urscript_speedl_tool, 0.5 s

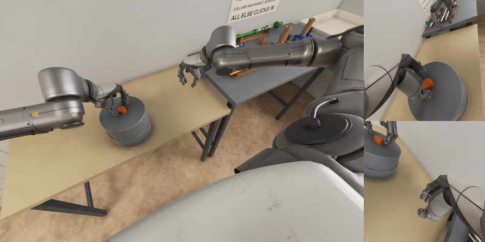R 31 457 527, 0 100 0, -83 0 56, 26, tips 15 30 134, 26 72 135, 7 72 135, -11 43 71. L -241 457 380, 1 100 1, -31 1 -95, 40, tips 14 -22 134, 25 -79 136, 7 -79 136, -11 -44 71. Base. Camera 625, 0 82 57, 100 0 0

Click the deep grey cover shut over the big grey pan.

speedl(in_tool([0.000, 0.000, 0.000, 0.00, 0.00, 0.00]), a=5) # right
rq_move(191) # right
set_thumb([0.000, 0.000, 0.000]) # right
set_index([0.000, 0.000, 0.000]) # right
set_middle([0.000, 0.000, 0.000]) # right
set_ring([0.000, 0.000, 0.000]) # right
speedl(in_tool([-0.057, 0.109, -0.099, 0.00, 0.00, 0.00]), a=5) # left
rq_move(156) # left
set_thumb([0.000, 0.000, 0.000]) # left
set_index([0.000, 0.000, 0.000]) # left
set_middle([0.000, 0.000, 0.000]) # left
set_ring([0.000, 0.000, 0.000]) # left
set_base([0.000, 0.000, 0.000])
